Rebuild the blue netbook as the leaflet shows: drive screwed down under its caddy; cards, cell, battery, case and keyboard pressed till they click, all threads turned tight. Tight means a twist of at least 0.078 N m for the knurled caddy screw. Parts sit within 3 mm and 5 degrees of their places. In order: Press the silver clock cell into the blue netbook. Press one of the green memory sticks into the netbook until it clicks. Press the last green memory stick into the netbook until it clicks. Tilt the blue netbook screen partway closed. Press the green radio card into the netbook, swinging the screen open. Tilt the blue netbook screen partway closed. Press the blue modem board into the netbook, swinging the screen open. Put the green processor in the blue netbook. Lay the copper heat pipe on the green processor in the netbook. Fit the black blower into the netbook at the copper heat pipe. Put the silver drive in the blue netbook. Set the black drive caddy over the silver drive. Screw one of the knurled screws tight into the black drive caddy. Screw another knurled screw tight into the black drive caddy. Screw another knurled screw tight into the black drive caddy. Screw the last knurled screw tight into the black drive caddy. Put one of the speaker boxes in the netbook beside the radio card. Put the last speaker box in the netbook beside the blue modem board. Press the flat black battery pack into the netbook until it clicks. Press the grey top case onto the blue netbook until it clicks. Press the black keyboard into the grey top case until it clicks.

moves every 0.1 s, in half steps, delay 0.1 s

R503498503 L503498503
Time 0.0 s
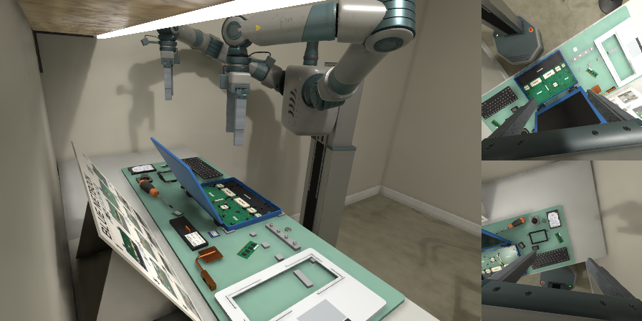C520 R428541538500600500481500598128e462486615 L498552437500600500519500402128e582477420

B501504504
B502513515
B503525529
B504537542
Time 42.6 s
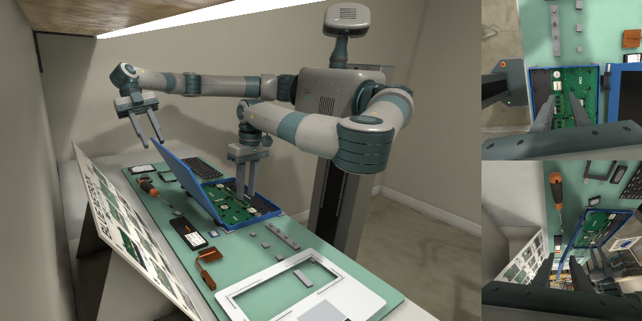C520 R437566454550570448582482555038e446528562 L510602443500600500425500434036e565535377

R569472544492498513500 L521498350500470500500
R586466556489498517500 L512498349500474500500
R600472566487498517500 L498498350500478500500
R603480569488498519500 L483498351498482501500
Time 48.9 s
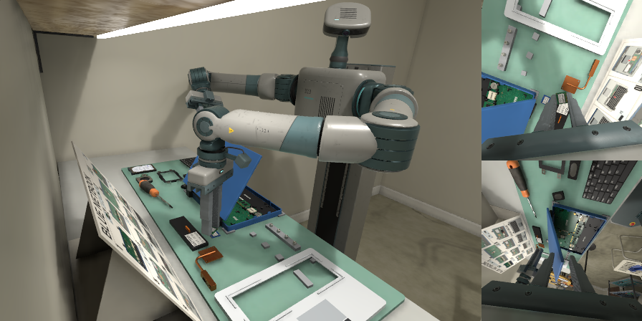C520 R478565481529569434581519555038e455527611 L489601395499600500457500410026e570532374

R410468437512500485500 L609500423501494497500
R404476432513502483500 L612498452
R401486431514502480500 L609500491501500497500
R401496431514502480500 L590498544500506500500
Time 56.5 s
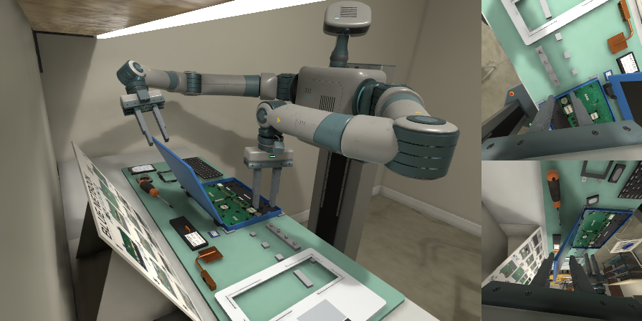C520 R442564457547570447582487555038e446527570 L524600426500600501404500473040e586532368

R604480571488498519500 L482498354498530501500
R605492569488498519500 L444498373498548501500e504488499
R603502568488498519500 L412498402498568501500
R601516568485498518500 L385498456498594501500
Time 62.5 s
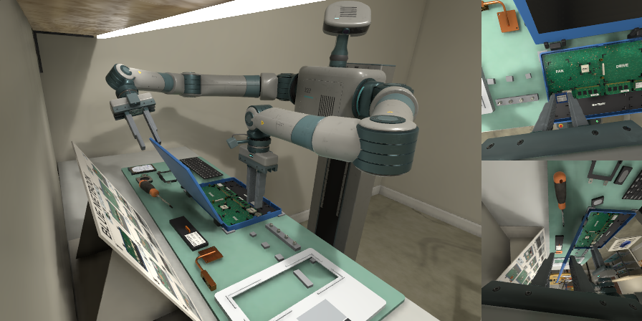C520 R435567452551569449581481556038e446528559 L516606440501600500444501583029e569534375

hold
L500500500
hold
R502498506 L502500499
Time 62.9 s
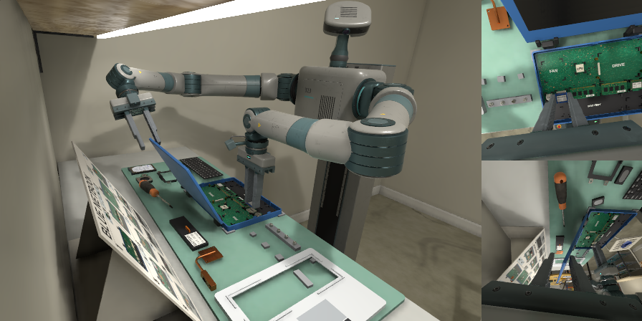C520 R435567452550570449581482555038e446528559 L515607443501600500444500583029e567536376

R499496526 L503514501
R494494549 L503526501
R478494569 L503524503
R464498579 L503512501499500503510
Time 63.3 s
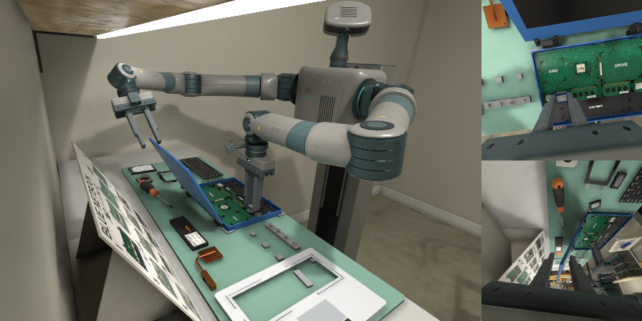C520 R434566457550570449582482555038e446528563 L515610443501600500444500583029e568537376

R455512582504504499500e498500535 L503502501499500503506
R453528583512508498493e501500532
R453552583527516503500e502494529 L502494499500500500500
R457570581541520513500e499484522 L502488499
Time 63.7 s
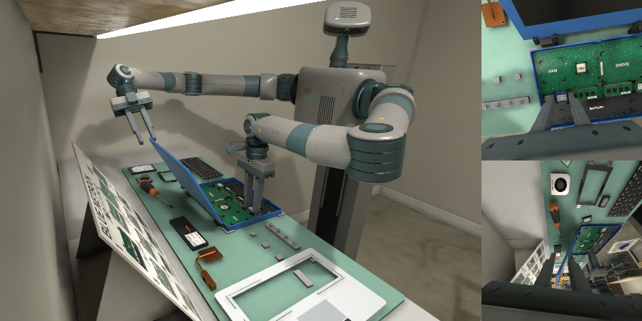C520 R426569471549571450583479552031e446528571 L515611443500600500444500583035e568538376

R457586583556526525500 L502488499
R460590584564528537500 L503494501500500500465
R458590585567530544500 L502494499
R460592584564530547500
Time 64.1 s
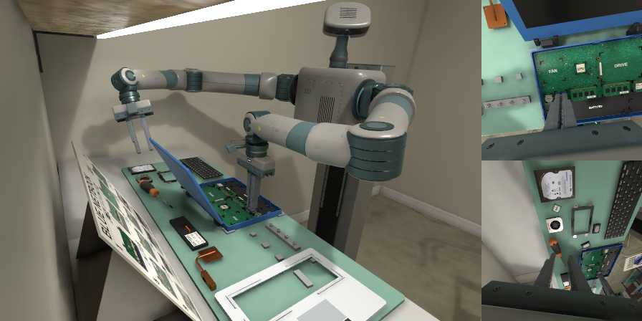C520 R418584485530590470593479531031e446524576 L515610443500600500444500583000e568537376

R460596580553530543500 L502506499
R463592570541528537500 L502514499
R473580554526522525500 L503520501
R482562538513514512500 L503520501
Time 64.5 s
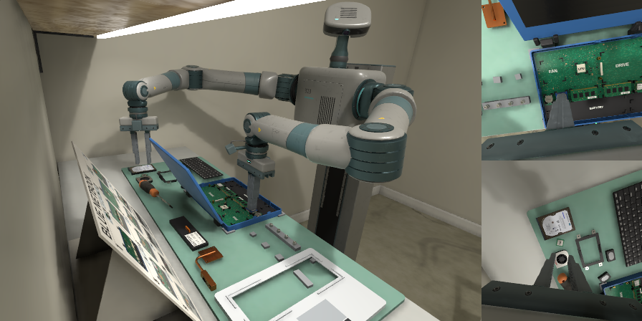C520 R411601499504600496599497510031e446522577 L515611443500600500444500583000e568538376

R492538520506508504500 L503518501
L503518501
hold
hold
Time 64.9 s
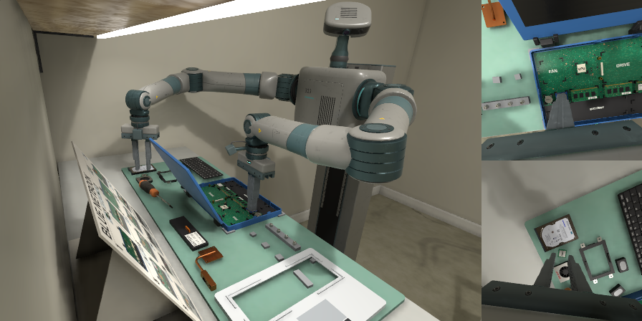C520 R409607502500600500600500505031e446524578 L515611443500600500444500583000e568539376

hold
R503514503500498500500
R504530505500496500500
R504540505
R503534501
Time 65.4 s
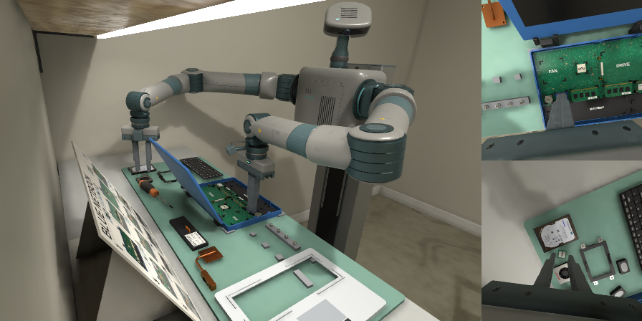C520 R410610503500600500600500506031e446526578 L515611443500600500444500583000e568539376

R500520500
hold
hold
R502500499
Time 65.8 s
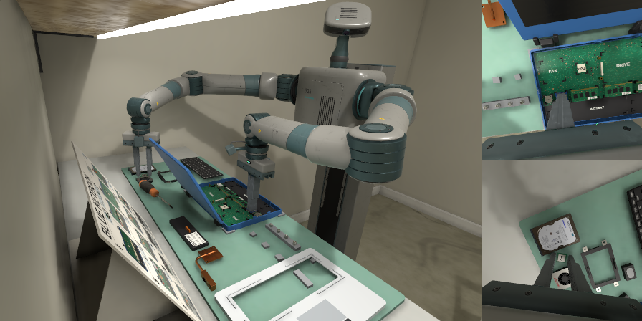C520 R410614503500600500600500507031e446528577 L515611443500600500444500583000e568539376

R502500499500500500469
hold
hold
hold
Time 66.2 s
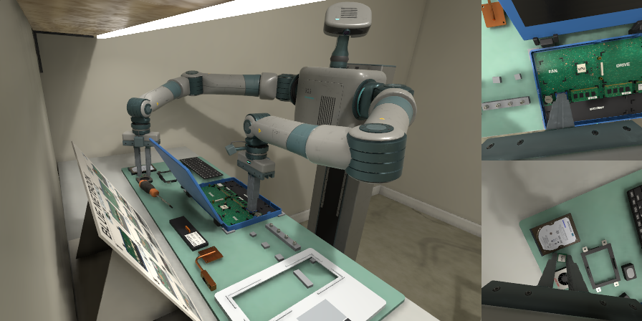C520 R410614503500600500600500507023e446528577 L515611443500600500444500583000e568539376

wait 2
R502478499 L503494501
R508456497500504500500 L502472499500496500500
R532432489500520500500 L499450485500478500500
R567424478500538500500e501454504 L496438465501452502500
R602436464500560500500 L491450439501420502500
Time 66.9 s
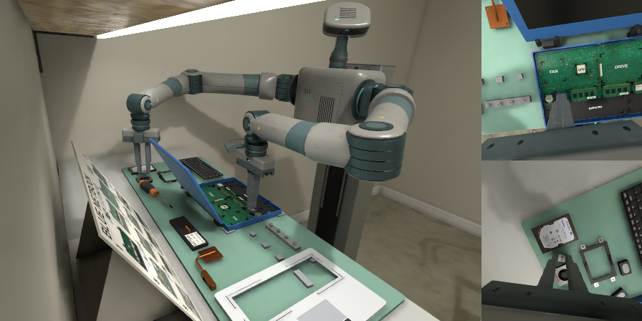C520 R411609502500600500600500503023e446525579 L515608442500600500441500581000e568537376

R623458452500576500500 L486466420500394500520
R632482442501588497500 L482484409500378500500
R631492439499594498500 L480494407500374500500e538498482
R627498438499598498500 L481498411500378500500e538496482
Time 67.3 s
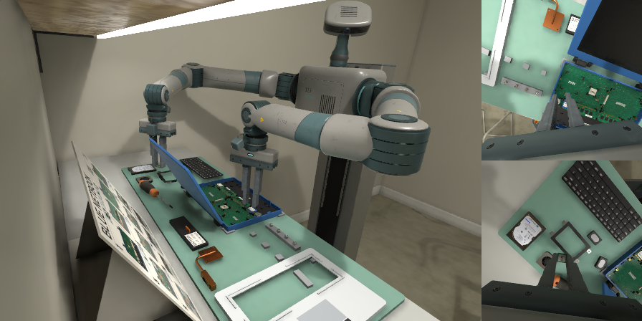C520 R430601495499600500593501463023e447519578 L513601430500600500407500536020e575533372

R622498437499598498500 L482498415500382500500
R617498435499600498500 L483496417498386501500
R613498430499602498500e503492412 L483498417498386501500
R607500426499604498500 L483500417498386501500
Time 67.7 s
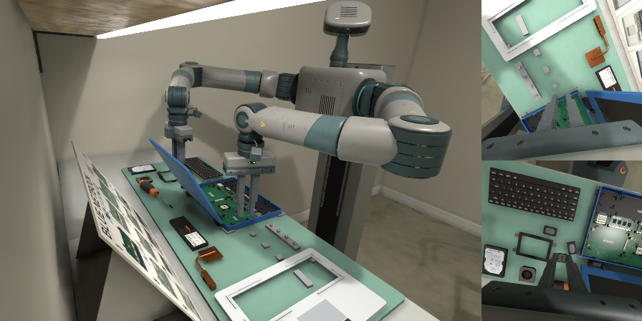C520 R451600484499600500557500418023e446518568 L509601415500600500406500465020e581532369

R603500421499604498500 L483500417500386500500
R602500417499606498500 L483498417500386500500
R603500413500610500500 L482496415498384501500e511500496
R601500407500612500500 L481496411498380501500e506498498
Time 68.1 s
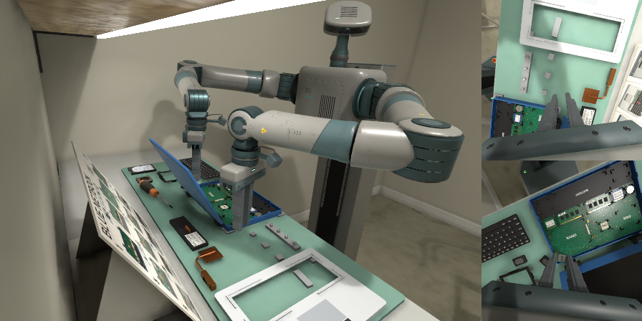C520 R469601470500600500498500400023e448517551 L506601400500600501450501414020e585533368

R601508402500614500500 L480496409498376501500e502498499
R599518403499608498500e542500375 L481498411498376501500e494500500
R588526424499578498500e554446383 L484498431498402501500
R553524453499548498500e569370401 L490498455498436501500
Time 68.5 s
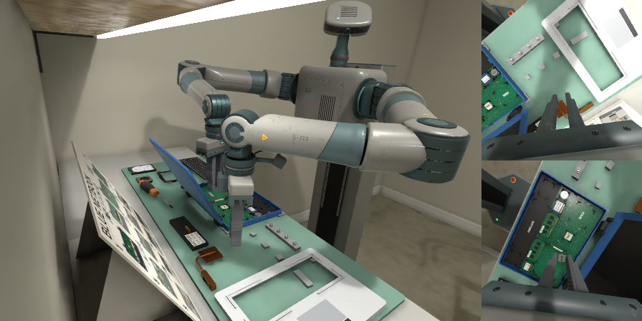C520 R486602454500600501436501423023e454517529 L503601384500600501521500402020e586533368

R520518478498528501500e577342419 L495496474498460501500
R502514489498522501500e577366435 L498496482498470501500
R497510492496516501500e561414451 L495496487498478501500
R497506497498510501500e536458470 L495498493500486500500
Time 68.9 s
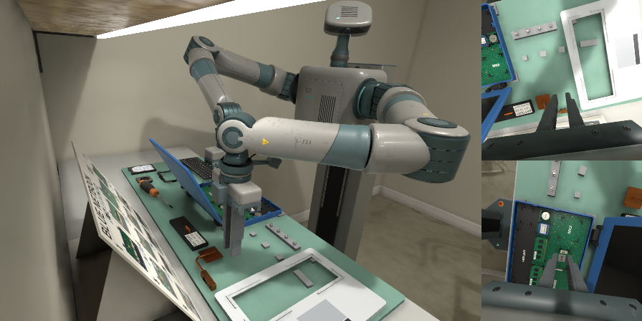C520 R494607447500600501420501441023e466494514 L501601377500600500552500414020e586532368

hold
hold
hold
hold
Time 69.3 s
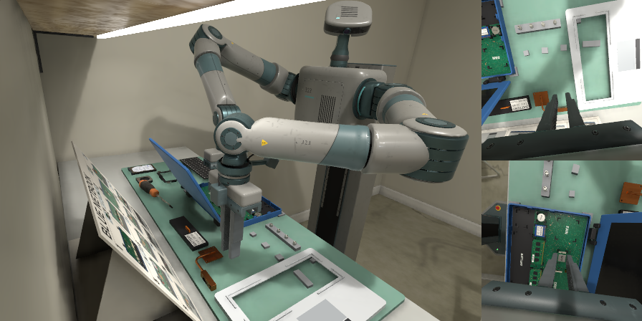C520 R493608446500600500417500444023e471488510 L501601376500600500557500418020e585533368

hold
hold
R499498504 L499498504
hold
hold
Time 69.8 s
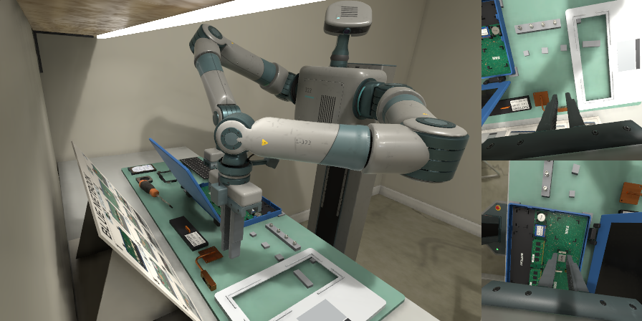C520 R493607446500600500417500444023e471488510 L501601376500600500557500418020e585533368

hold
hold
R501508502
R501518502
R501524504
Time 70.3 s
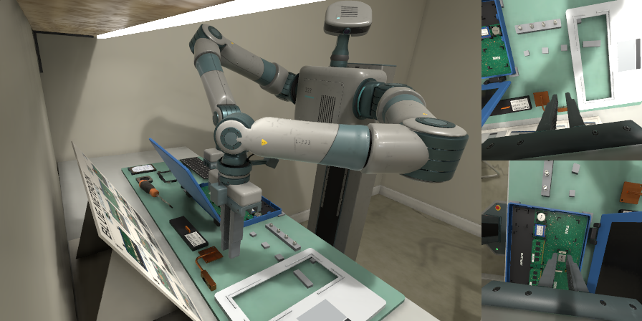C520 R493608446500600500417500444023e471488510 L501601376500600500557500418020e585533368

R499520503
R499512504
L501496504
hold
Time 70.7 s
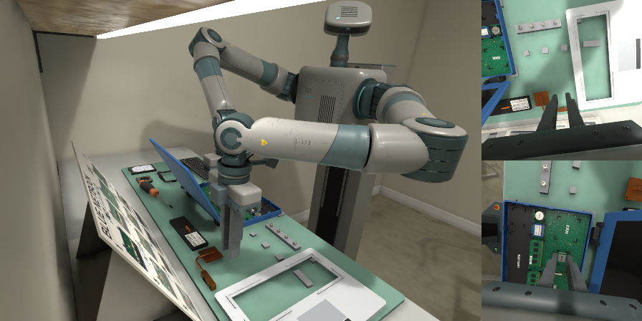C520 R493611446500600500417500444023e471491509 L500601376500600500557500418020e585533368

hold
hold
R501500502500500500510 L501498508498520501500
R501498502500500500506 L503496514498540501500
R501478502500498500500 L509496514500558500500
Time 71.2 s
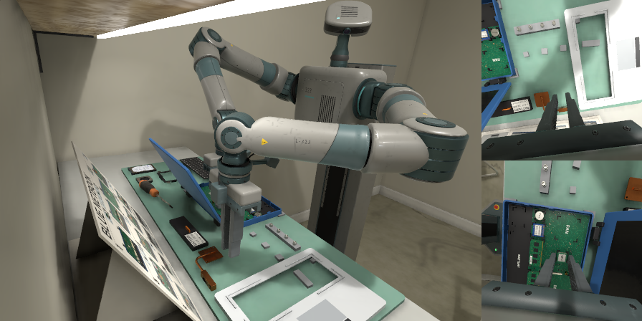C520 R493612446500600500417500444031e471491509 L501601377500600500552500415020e585533368

R499454504498492501500 L515496512500566500500
R487428511498462501500 L524496506500570500500
R473418518500428500500 L529496503500572500500
R458422526500400500500 L535496496500572500500
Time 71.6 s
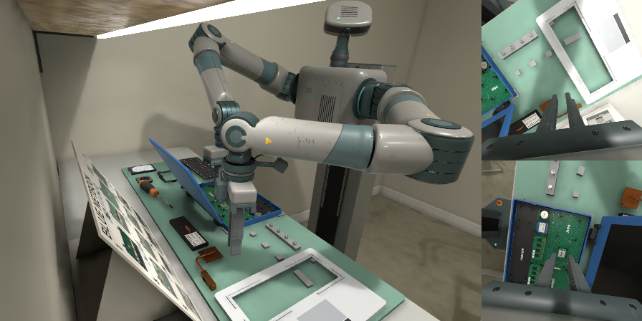C520 R492604447500600500425499434029e470487512 L503600378500600500515500401020e587533367

R449434531500384500509 L538498493500572500500e533496490
R441442536500378500500 L540498488500572500500e535494490
R438448539500374500500 L543498485500572500500e535492490
R431452546501376502500 L545498484500570500500
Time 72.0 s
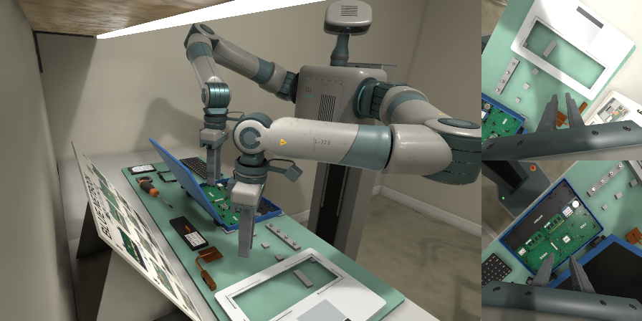C520 R482592452500600500483500401038e463486524 L510600376500600500472500404020e594532365

R426452550500378500500 L547498483500570500500
R421452552495382498500e451552594 L546498481500568500500
R414454552489384493500e440596611 L545498482500566500500
R409458549477394489500e436640631 L540498481499562498500
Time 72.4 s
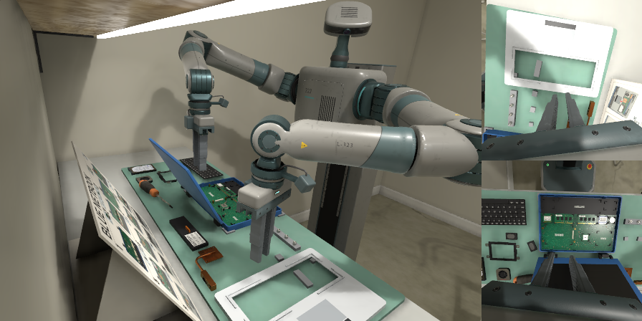C520 R470584459501600499553498415038e456490539 L518600372499600500435500424020e602531363

R406462546464404483500e448664633 L537498485499558498500
R408464545454414478500e466662625 L535498485500556500500
R416468538450426478500e482634600 L536496483500558500500
R427472528450436479500 L538496482500564500500
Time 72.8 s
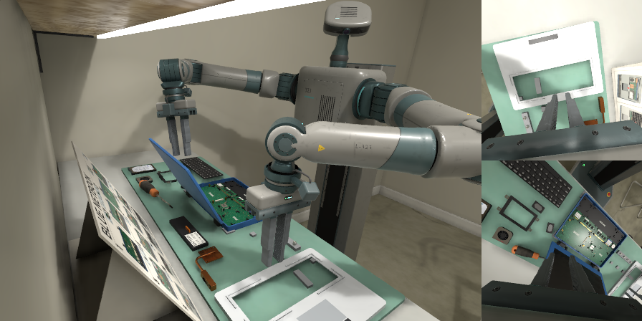C520 R454577467517597482589477461038e447515561 L524600369500600500413500451020e608531362

R436474518450444484500 L536496481500570500500
R437476514447446487500 L532500482500570500500
R431470508439442494500e504574511 L522500486500566500500
R423466504432438501500e505584485 L516498490500562500500
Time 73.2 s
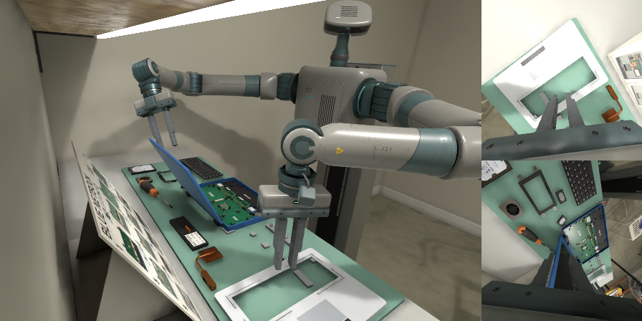C520 R442573470537586464592462503038e446529573 L530600366500600500400500490020e615530362

R426466495432436507500e507570461 L509498495500560500500
R445472481443444514500 L500498500498564501500
R475476460459458517500 L487498507498568501500
R514484438478476514500 L468498518500570500500
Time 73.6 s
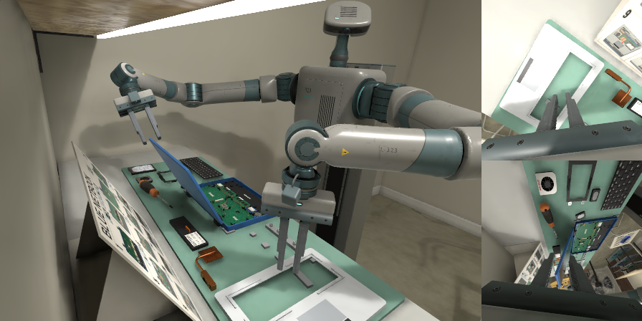C520 R430567469550571450584475547038e447540570 L531600365500600500404500528020e616530362

R540492426 L450498526500566500500
R547496428 L436498535500558500500e424496508
R546496450499500503500 L427498541500548500500
R547488483497500503500 L424496544500538500500
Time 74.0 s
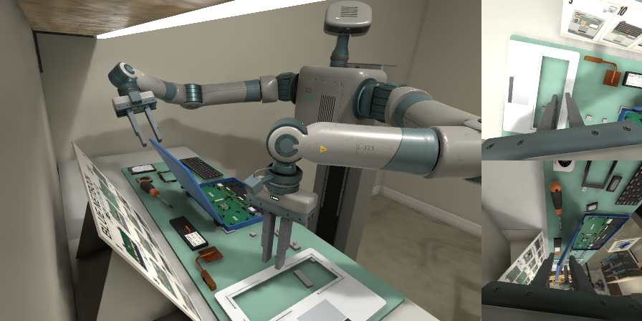C520 R435566457550570449581482555038e447541561 L522601369500600500422500562020e609531362

R555480519494500506500e501522540 L424496544498530501500
R569474545491500512500 L425496546498524501500
R587474558488500515500 L425498546498520501500
R596476566489500517500 L425500546501518502500
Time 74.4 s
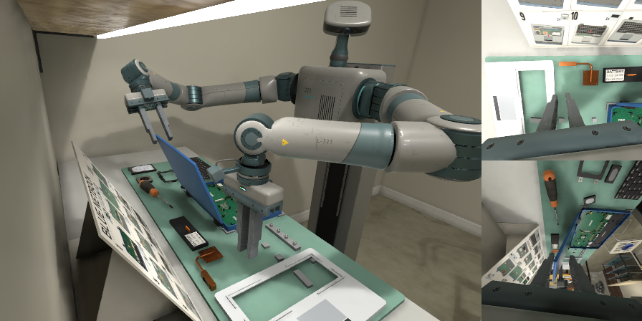C520 R445563459546570446582488555038e447543566 L508600376501600500434500575020e595530365

R592480563489498517500 L427506545501514502500
R581482554490498514500 L426514543501512502500
R561486540493498509500 L434522541498510501500
R536490523495498504500 L444532533
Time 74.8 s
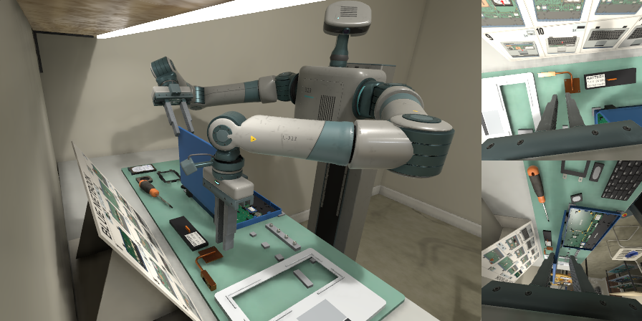C520 R459560469539571441583501555038e449545584 L495602384500600500441500581020e581532369

L462534524498504501500
L481524513501502502500
hold
hold
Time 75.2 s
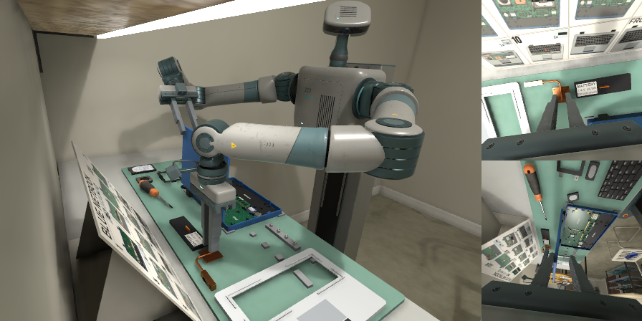C520 R462559471538571440583503556038e450545588 L488607388501600500443500582020e573535373

L503498501
hold
hold
hold
L502498499
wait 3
L504508499500502500500
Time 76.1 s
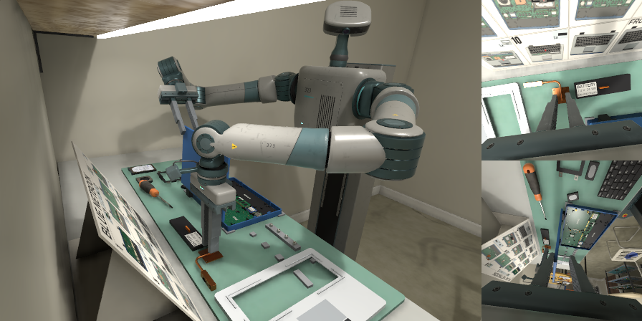C520 R462559471538571440583502556038e450545588 L488607388500600500443500582020e573535373

L504518499
L504526499e495512504
L503524501e495510504
Le495506504
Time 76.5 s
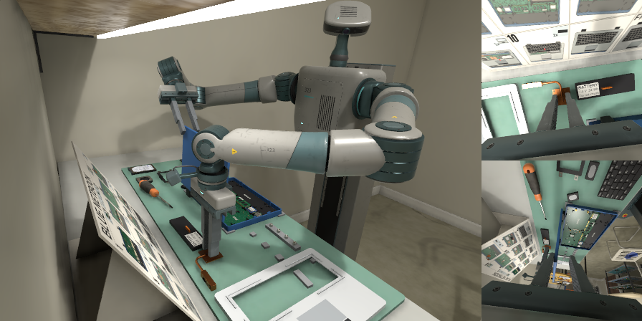C520 R462559471538571440583502556038e450545588 L489611387500600500444500583020e573536373

L501506502
hold
hold
L502498499
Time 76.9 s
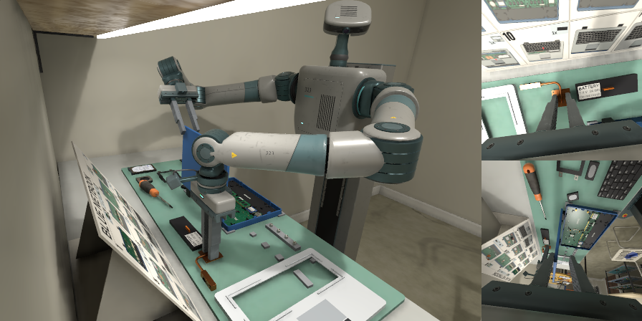C520 R462559471538571440583502556038e450545588 L488612388500600500444500583020e573537374

L502498499500500500480
hold
hold
hold
hold
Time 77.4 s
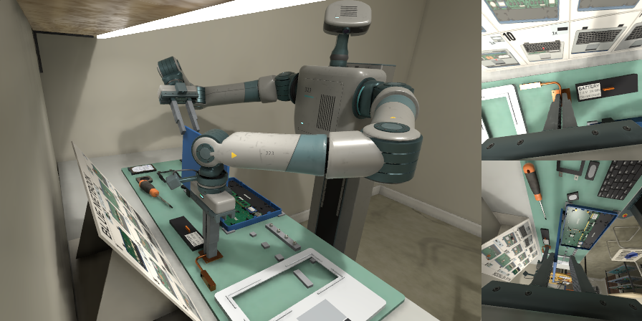C520 R462559471538570440583502556038e450545588 L488612387500600500444500583004e572537374

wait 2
L503476501
L506456500
L522438490498494501500
R499498498 L549438483500486500500
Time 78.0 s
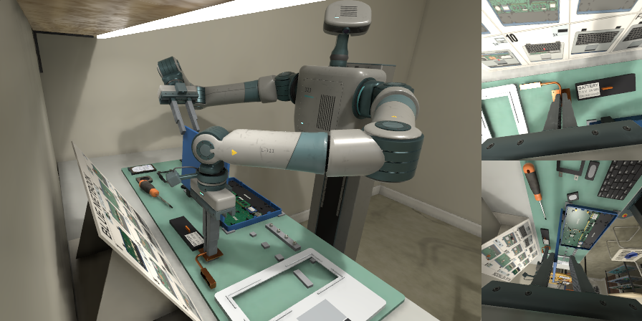C520 R462559471539570440583502556038e450545588 L489609387500600500444500583004e573536373

R474498482502500499500 L586448486500476500500
R446500462505500496500 L614462504502470499500e597482461
R426508446507500491500 L617480543500472500500e590490468
R415518441510502486500 L602490583501478497500e558494479
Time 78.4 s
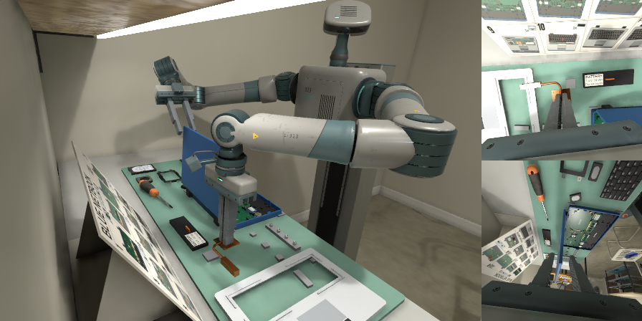C520 R458559468539571441583501556038e449545584 L501600386499600499435500576004e585531368

R411530440511502483500 L567498618501488497500
R412534442513502483500 L532500637501498497500
R422530449512502485500 L495498646501506497500
R439524460509502488500 L472498648501512497500
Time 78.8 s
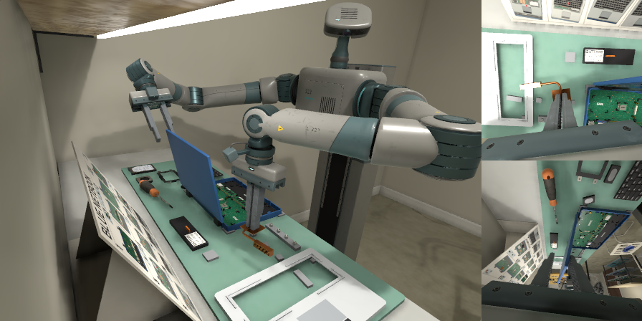C520 R443563458547570446582489556038e448545566 L514599402499600499428500569004e591531366

R464514477 L452500645502516499500
L438500637502520499500e373504562
L427508628500522500500
L423514617500522500500
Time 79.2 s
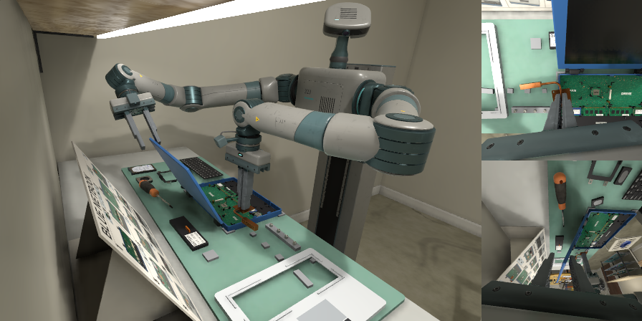C520 R435567452551569449581481555038e448542555 L506599427500600500434500575004e572532373

L435528593501518502500
L452530562501514502500
L475524532
hold
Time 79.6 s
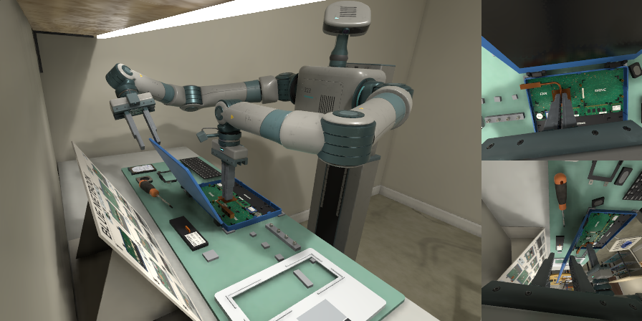C520 R435567453550569448581482555038e448542555 L495603444501600500443501582004e555534384

hold
hold
hold
hold
hold
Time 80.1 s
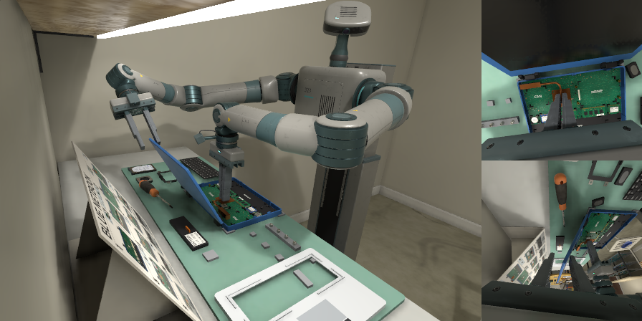C520 R435567453550570448582482555038e448542555 L493605445500600500444500583004e553536386

R504496499
R505496496
hold
R504498499
hold
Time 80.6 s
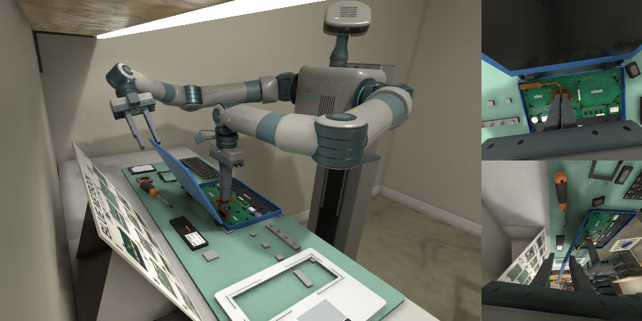C520 R435566452550570448582482555038e448542555 L493605445500600500444500583004e553536386

hold
hold
hold
hold
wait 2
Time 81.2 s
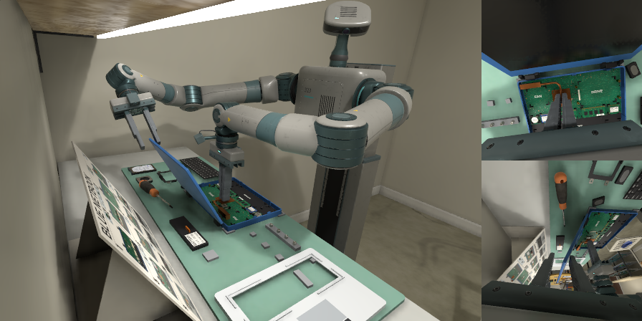C520 R435566452550570448582482555038e448542555 L493605445500600500444500583004e553536386

hold
R501496525 L502512499
R494494549 L502526499
R479494571 L503532501
R464496579502502499500 L503526501
